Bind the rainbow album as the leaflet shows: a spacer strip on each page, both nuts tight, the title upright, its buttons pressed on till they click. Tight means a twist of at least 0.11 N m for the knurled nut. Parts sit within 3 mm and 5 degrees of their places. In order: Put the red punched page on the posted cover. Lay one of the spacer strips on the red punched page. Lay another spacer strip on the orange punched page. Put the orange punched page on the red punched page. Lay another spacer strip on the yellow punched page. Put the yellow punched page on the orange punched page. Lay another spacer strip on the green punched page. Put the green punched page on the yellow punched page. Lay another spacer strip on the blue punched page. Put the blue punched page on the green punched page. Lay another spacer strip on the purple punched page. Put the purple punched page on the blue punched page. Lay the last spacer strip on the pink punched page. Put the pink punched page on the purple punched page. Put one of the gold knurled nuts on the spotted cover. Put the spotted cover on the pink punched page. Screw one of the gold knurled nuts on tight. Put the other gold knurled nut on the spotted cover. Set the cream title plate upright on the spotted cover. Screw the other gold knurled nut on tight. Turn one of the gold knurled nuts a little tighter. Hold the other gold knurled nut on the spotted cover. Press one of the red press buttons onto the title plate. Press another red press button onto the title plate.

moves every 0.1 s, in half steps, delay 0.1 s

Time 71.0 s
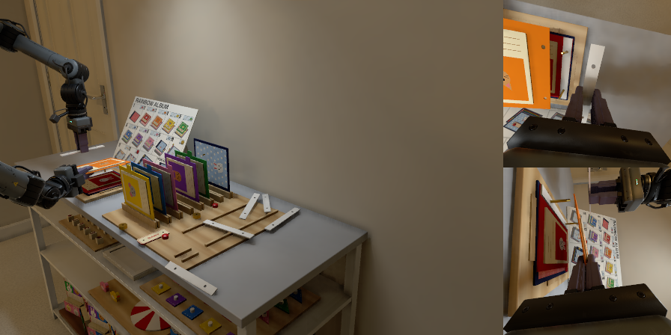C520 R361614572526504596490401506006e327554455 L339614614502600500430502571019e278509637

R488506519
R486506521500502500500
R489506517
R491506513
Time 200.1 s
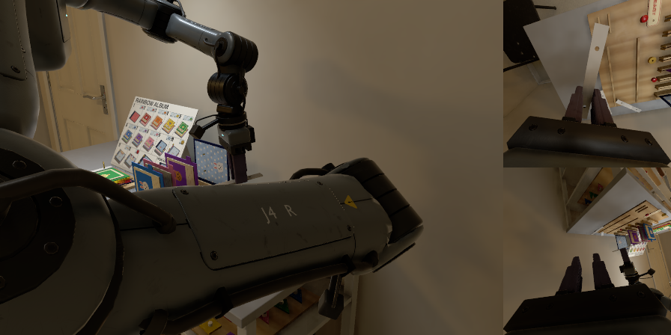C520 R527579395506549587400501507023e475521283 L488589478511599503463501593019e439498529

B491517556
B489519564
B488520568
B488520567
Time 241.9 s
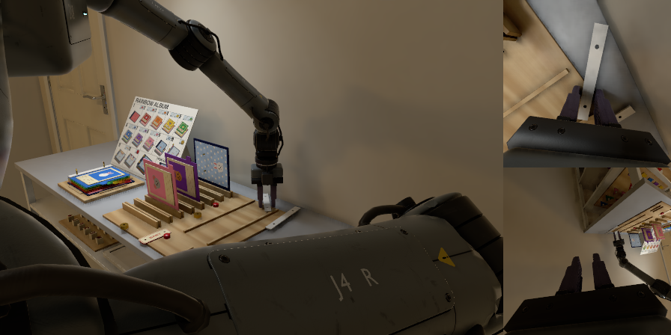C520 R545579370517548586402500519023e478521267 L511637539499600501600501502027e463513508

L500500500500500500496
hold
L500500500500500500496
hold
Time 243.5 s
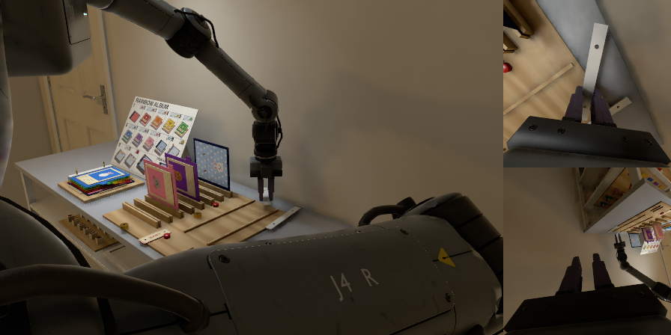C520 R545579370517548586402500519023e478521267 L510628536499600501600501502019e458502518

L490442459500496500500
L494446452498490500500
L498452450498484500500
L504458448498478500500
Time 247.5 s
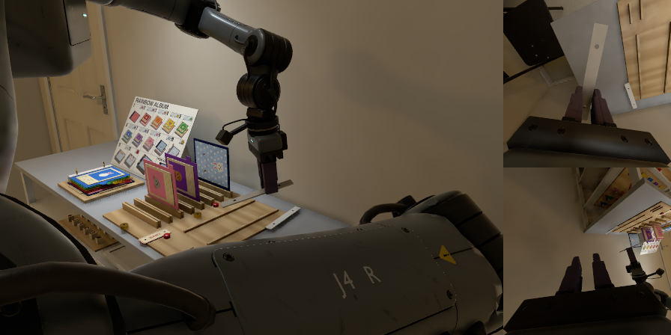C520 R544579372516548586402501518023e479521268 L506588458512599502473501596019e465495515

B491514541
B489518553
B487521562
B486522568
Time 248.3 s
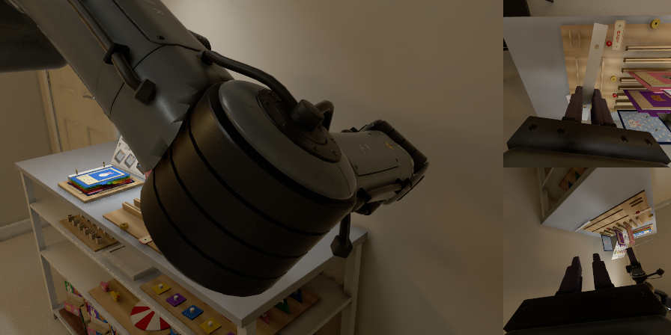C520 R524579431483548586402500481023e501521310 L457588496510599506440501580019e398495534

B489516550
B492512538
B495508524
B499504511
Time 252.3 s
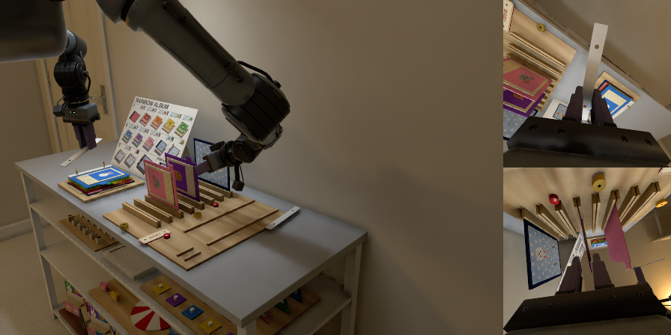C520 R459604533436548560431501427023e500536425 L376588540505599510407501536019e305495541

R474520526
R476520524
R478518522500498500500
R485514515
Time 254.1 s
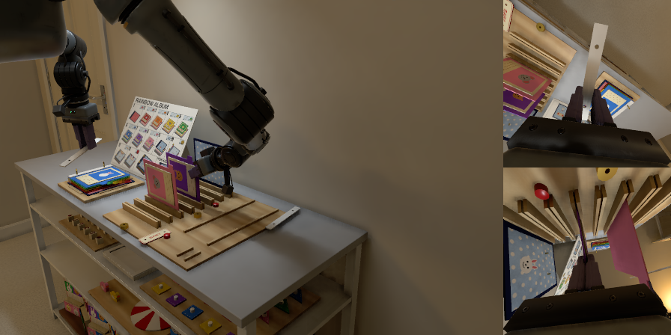C520 R452609539436549559432501426005e495538433 L376588540505599510407501536019e305495541

R502464502
R500456502
R500448500
R500442496
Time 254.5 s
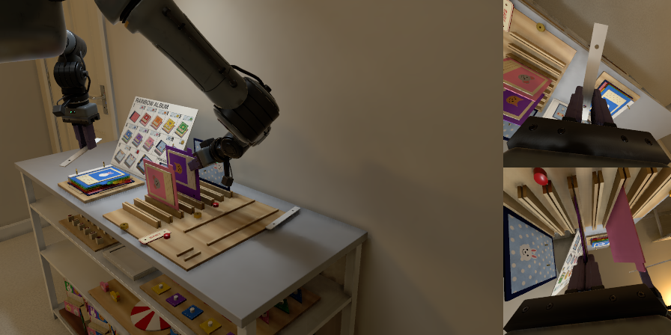C520 R453601539437549560432501427005e499536430 L376588540506599510407501536019e305495541

R504432496500500502500
R507424493
R509418491
R509416491
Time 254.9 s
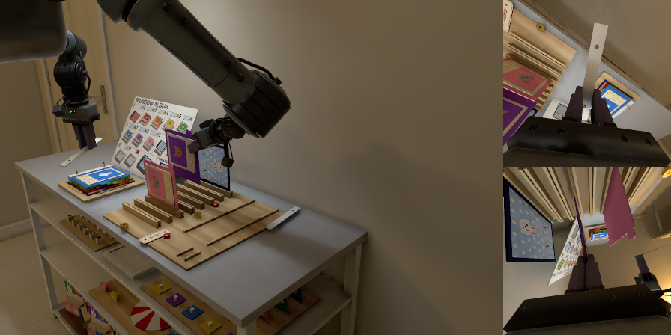C520 R454585538436549560432501427005e504532425 L376588540506599510407501536019e305495541

R505418490500500502500
R503422490500502504500
R501436490499504508500
R497452490497508514500
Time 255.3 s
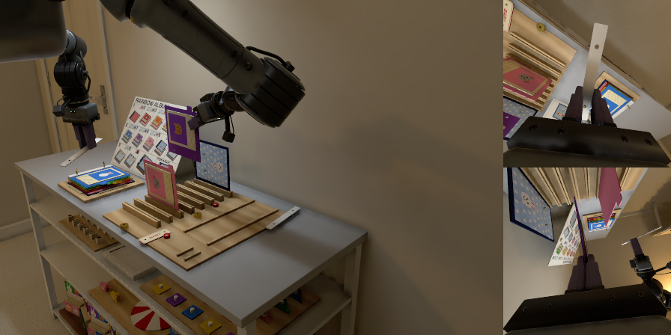C520 R455569536436548560431500427005e508528422 L376588540506599510407501537019e305495541

R489468489496510518500
R485482487496514522500
R481490488496516526500
R479496486496516526500
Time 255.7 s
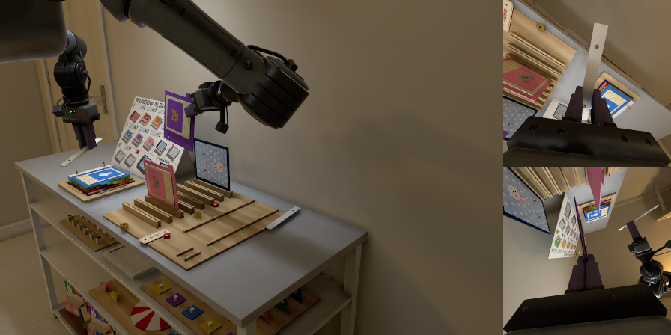C520 R453561534436542564426488434005e508528417 L376588540506599510407501536019e305495541

R479498484494516527500
R479500484494518529500
R479502484494518529500
R476502482494516529500
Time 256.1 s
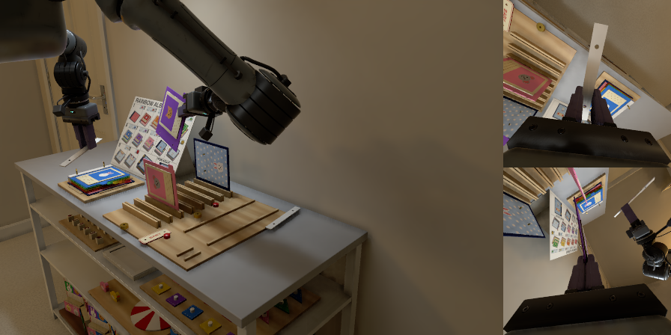C520 R447560530437530572423467446005e502534406 L376588540506599510407501537019e305495541

R479498484496516526500
R481500484496518526500
R481500484494518529500
R481502484494516529500
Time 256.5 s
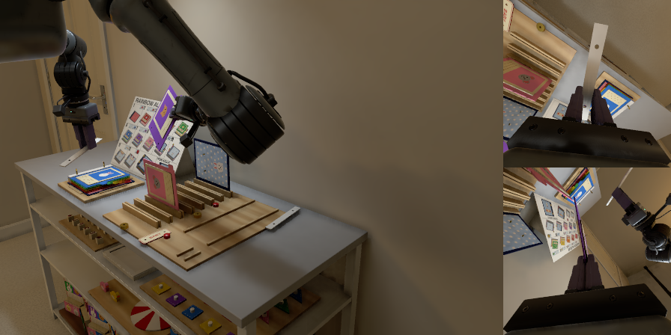C520 R442560526442520579425449458005e494538397 L376588540506599510407501536019e305495541

R483502485494516527500e465514465
R481504484494518527500e461514463
R480508482494518529500
R480514482494518529500
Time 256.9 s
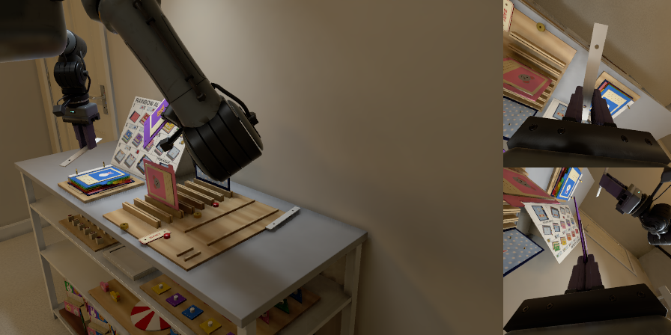C520 R438560523450512585433432470005e485542389 L376588540506599510407501536019e305495541

R480516482494518527500
R478516482494516527500
R478518480494516527500
R478520480494518529500
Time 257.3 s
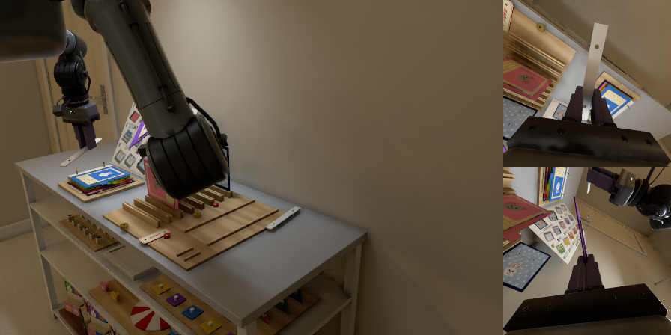C520 R434563519459507591446417482005e473545381 L376588540505599510407501536019e305495541

R478522480494518529500
R480524478494516527500
R480524480494516527500
R480524480496518526500
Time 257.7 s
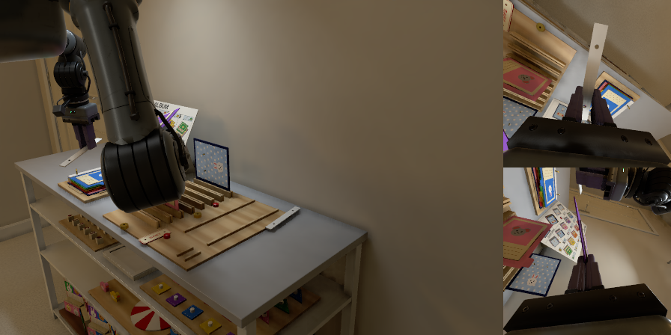C520 R430567515469504595461408491005e462546376 L376588540505599510407501536019e305495541

R478522482496516526500
R479518484494514525500
R485516487496512518500
R489512489497510514500
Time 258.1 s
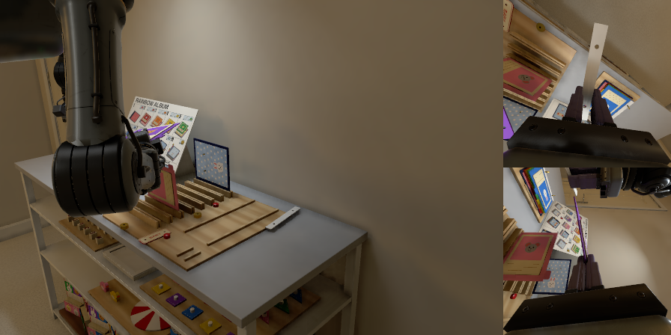C520 R425572510482503598482402500005e447545371 L376588540505599510407501536019e305495541

R493508491499506510500
R496504494499504506500
R498502498
hold
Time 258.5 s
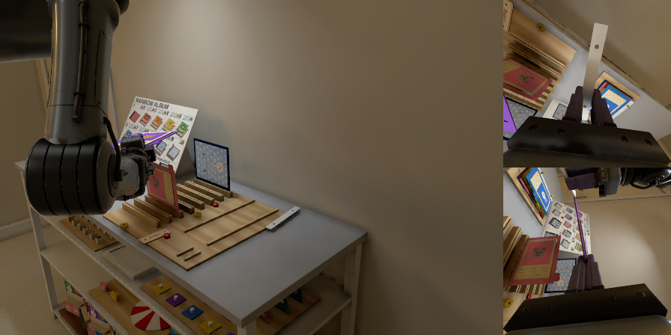C520 R424574509486503599488401501005e443544369 L376588540506599510407501536019e305495541

hold
hold
B500502499
B501507496
B504516492
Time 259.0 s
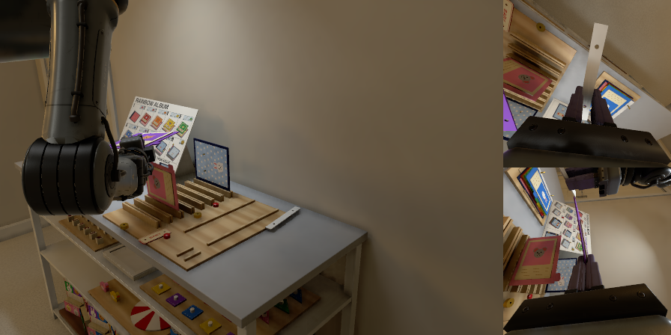C520 R423574509486503599488401502005e443544369 L376588540506599510407501537019e305495541

B506525487
B507533483
B509540479
B511546476
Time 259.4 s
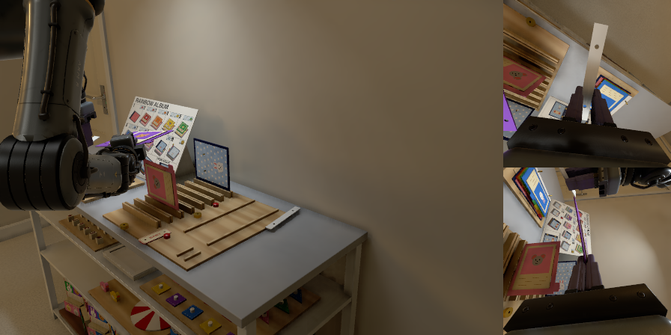C520 R415574515492503600488401502005e427544375 L369588549506599510409501542019e299495553

B512551473
B514556471
B515561469
B515564467
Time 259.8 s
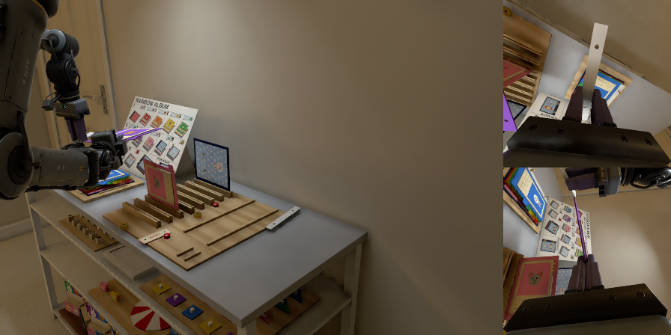C520 R404574524499503600489401503005e408544382 L360588562507599510413501549019e292495569

B516565466
B516565466
B516565466
B516564466
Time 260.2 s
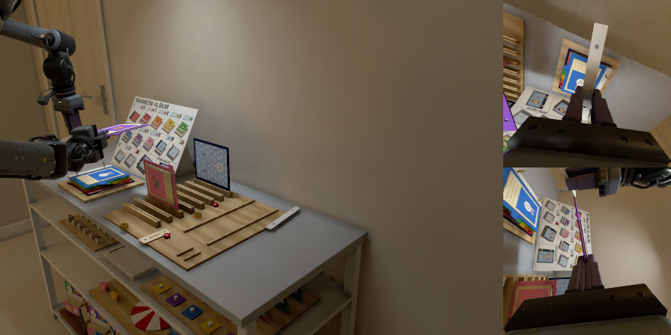C520 R387574541511503599489401504005e371544401 L349588584508599509419501559019e281495602

B515562468
B514559470
B513554472
B512548474
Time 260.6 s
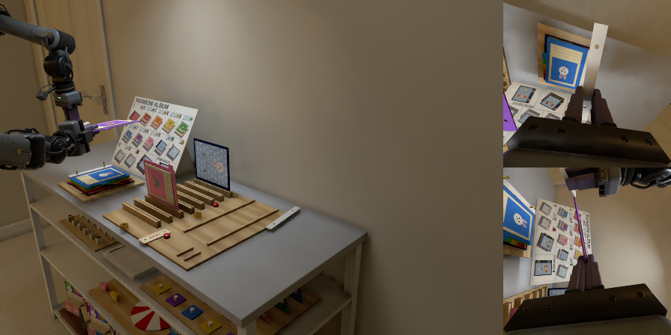C520 R375574556521503598490401505005e346544418 L341588602509599508425501566019e275495627

B510542478
B508536481
B506529485
B505521489
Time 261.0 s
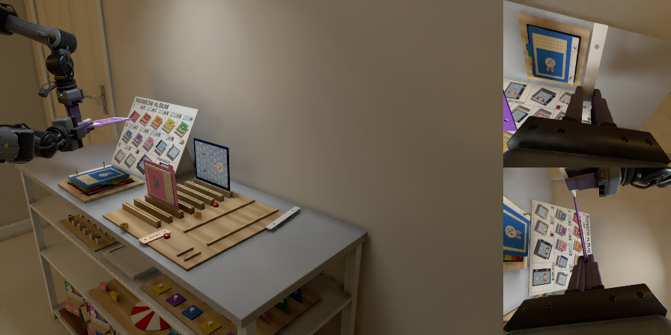C520 R370574565526503596490401506005e334544428 L338588613509599507429501570019e274495639

B502512494
hold
hold
hold
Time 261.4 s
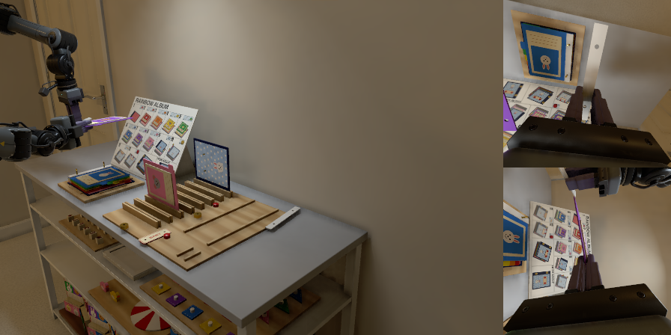C520 R368574567528503596490401506005e329544432 L337588615509599507430501571019e273495645

hold
hold
hold
R500504500 L500502500
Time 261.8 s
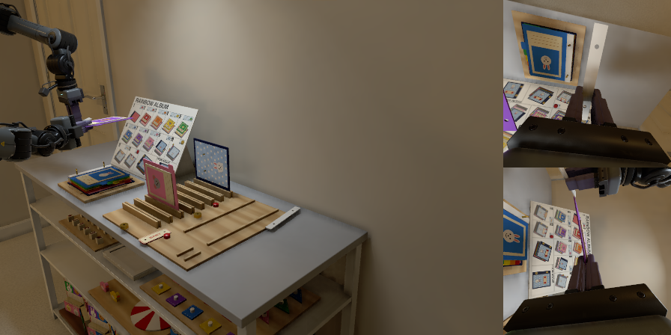C520 R368574567528503596490401506005e329544432 L337588615509599507430501571019e273495645

R494522504 L500512500
R489542507 L502524498498500502500
R485556509 L502532498496500502500
R485566509 L504536498496500502500
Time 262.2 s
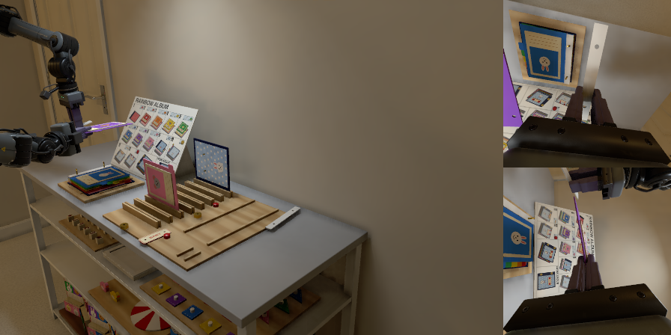C520 R366582569528503596490401506005e329546436 L337593615508599506430502571019e274498644

R483574510498500500500 L502540500496500504500
R485576511 L504540500496500504500
R487572511 L504542498496500502500
R489566507 L504544498496500502500
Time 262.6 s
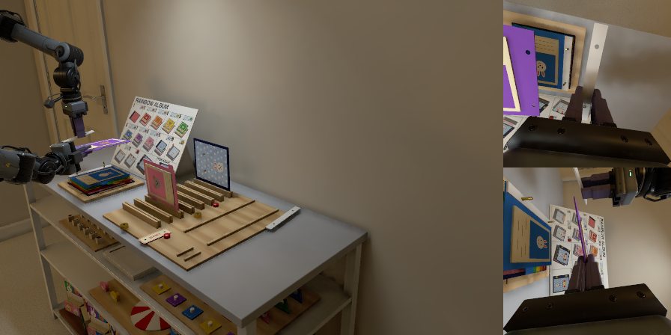C520 R362599571528503596490401506005e329551444 L338602615505600503430502571019e276503642

R492560503 L502544496496500504500
R496552502 L502540498
R498542502 L500534500498500502500e511510493
R498534500 L502528498496500502500
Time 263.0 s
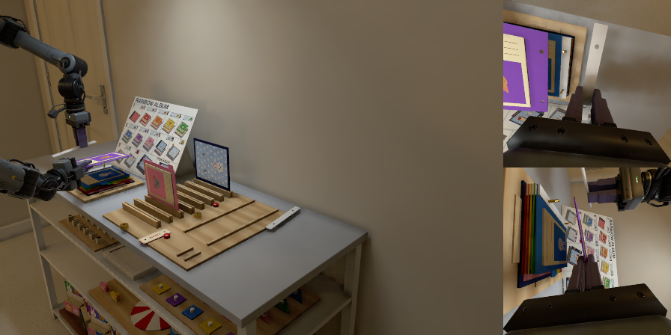C520 R361611572528504596490401507005e331553450 L338611614503600501430501571019e279507640

R500522500 L502518498
R500512500 L500512498
R500506498
R500502500500500498500
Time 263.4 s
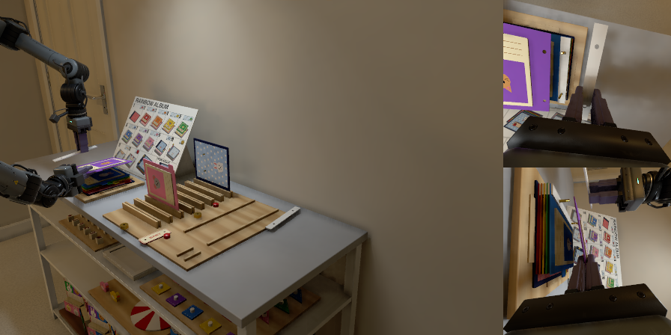C520 R361614572528504596490401507005e332554452 L339614614502600500430502571019e280508639

hold
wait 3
L502500500
hold
hold
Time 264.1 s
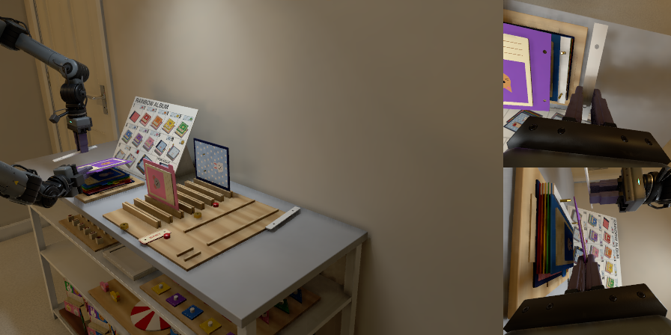C520 R361614572528504596489401507005e332554452 L339614614502600500430502571019e280508639

hold
R494502504
R489504511500498502500
R487502515 L500500500
R487502515
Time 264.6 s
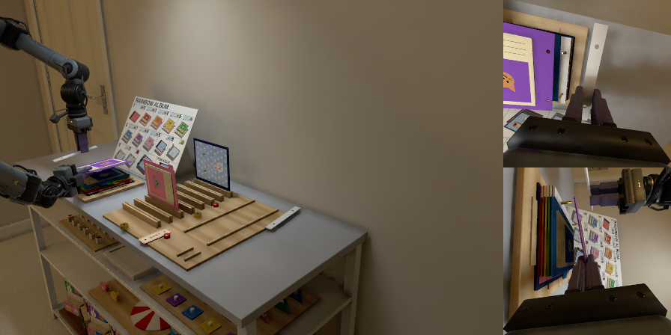C520 R360615573527504596490401507005e332555454 L339614614502600500430502571019e280508639

R485504513
R487506511
R495506506500498500500
R500508502
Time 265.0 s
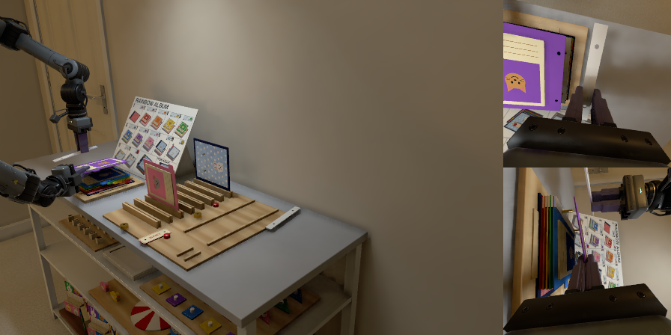C520 R357615576527504596490401507005e331555456 L339614614502600500430502571019e280508639

R500506500
R498504500
hold
hold
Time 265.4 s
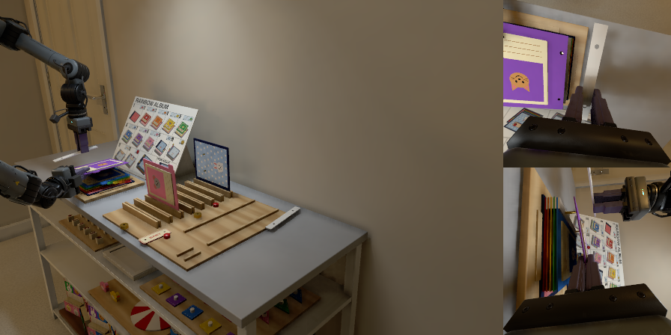C520 R357617576526504596490401507005e331555457 L339614614502600500430502571019e280508639

hold
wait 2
R500502500
R500504500
R500504500
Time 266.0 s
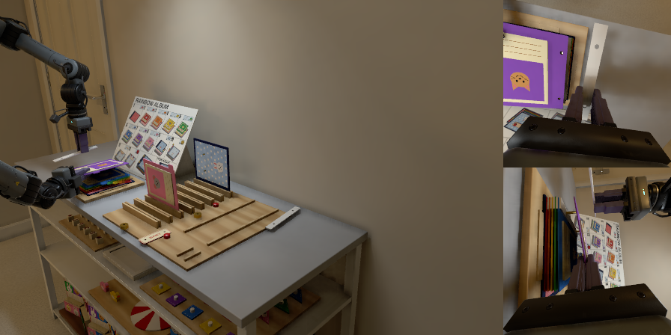C520 R357617576526504596490401507005e332556457 L339614614502600500430502571019e280508639

R500506500
R500506500502502500500
hold
R500502500500500500500
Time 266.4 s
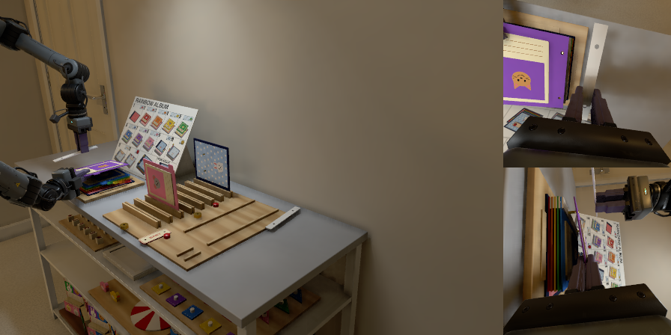C520 R357618576527503596490401506005e332556458 L339614614502600500430502571019e280508639

hold
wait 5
R498500500
R498502500
R498504500
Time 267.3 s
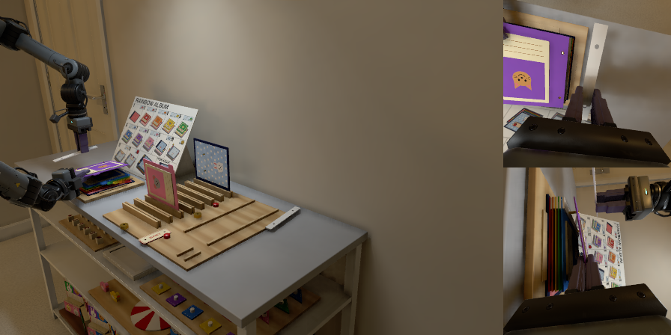C520 R356619576527504596490401506005e332556458 L339614614502600500430502571019e280508639

R500504502
R500504502
R500506500
R500506500498500498500
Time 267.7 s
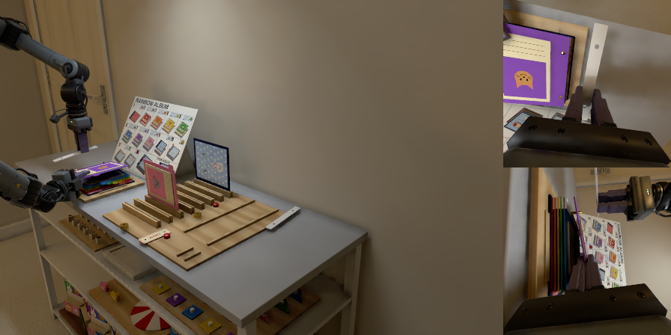C520 R356620576527504596490401506005e332556459 L339614614502600500430502571019e280508639

R500504500
R500502500498500498500
hold
hold
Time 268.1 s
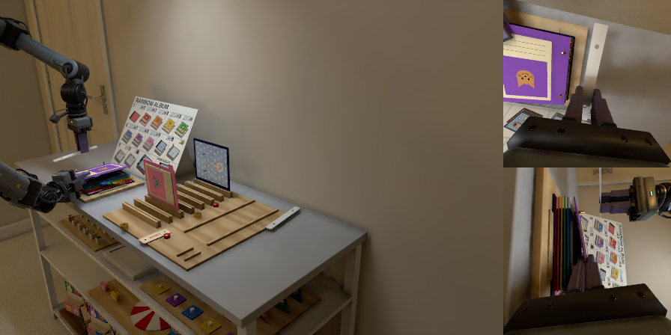C520 R356621576527505596489401508005e332556459 L339614614502600500430502571019e280508639

R500502500500500500514
R500500500500500500508
hold
hold
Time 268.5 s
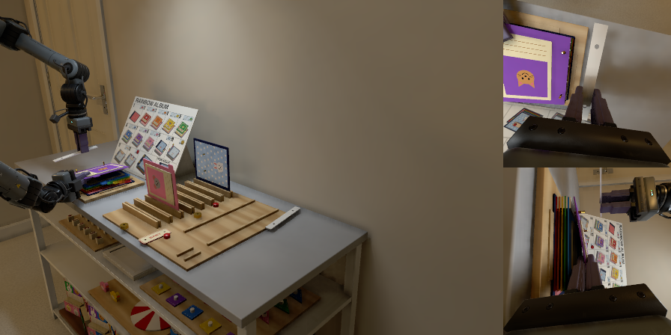C520 R356621576527505596489401508018e332556459 L339614614502600500430502571019e280508639

hold
hold
R498500498
R493500493
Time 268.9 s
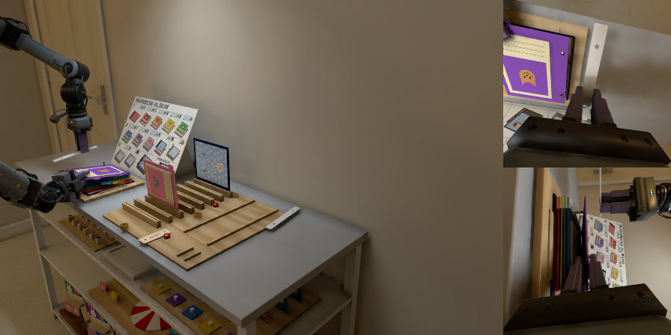C520 R356621576527505596489401508013e332556459 L339614614502600500430502571019e280508639

R491502489
R489502485
R487502485
R487502485
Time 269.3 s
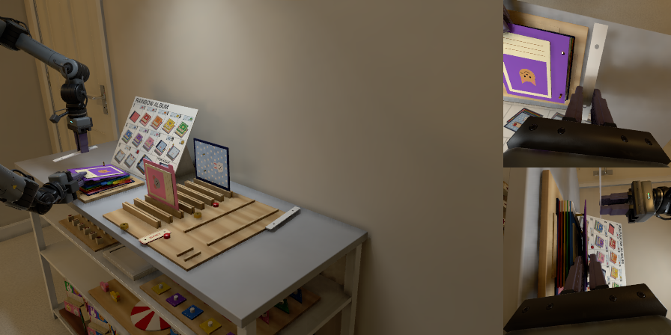C520 R354621573527505596489401508013e331555457 L339614614502600500430502571019e280508639

R487500485 L506502497498500502500
R487500485 L515506493
R488500483 L525508488496500504500
R488500483 L533510483494500504500
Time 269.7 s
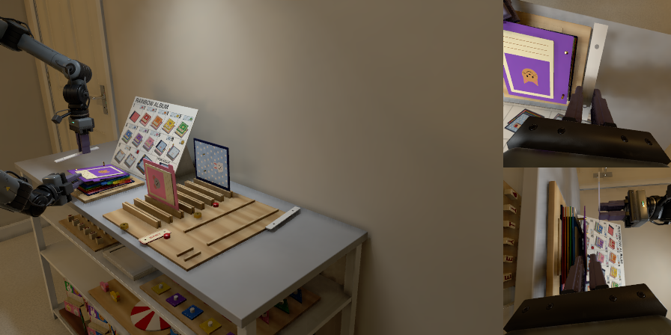C520 R351621570527505596489401508013e329554455 L342615612500600498430502571019e284509637

R488500483500500500504 L537512483494500504500
R488502481 L535514485495500506500
R490502481 L533514487494500504500
R495500488 L531514487496500502500
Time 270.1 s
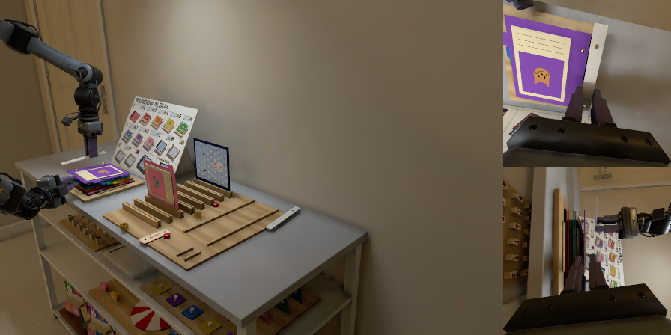C520 R348621565527505596489401508013e328553452 L350618609496600493430502571019e294512632

R496500496500500500505 L521514490496500502500
R498500498500500500505 L511514493498500502500
R498502500500500500497 L506514497
R500502500 L502514498
